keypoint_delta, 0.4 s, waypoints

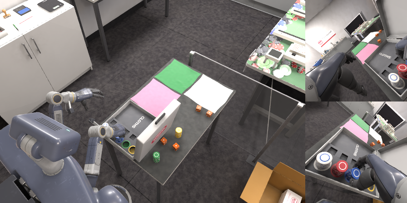R -225 1218 665, -2 100 1, 72 1 70, 32, tips 15 22 124, 24 69 126, 6 70 126, -10 43 56, -22 41 51. L -357 1083 811, 29 94 19, -78 34 -52, 96, tips 15 12 123, 21 -106 124, 4 -106 125, -13 -107 122, -28 -104 102. Base. Camera 1284, -2 80 60, 100 2 0

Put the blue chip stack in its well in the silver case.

R500499500492500492507500507t500493500i500507500m500507500r500500501l500500500 L500500500 B500500500
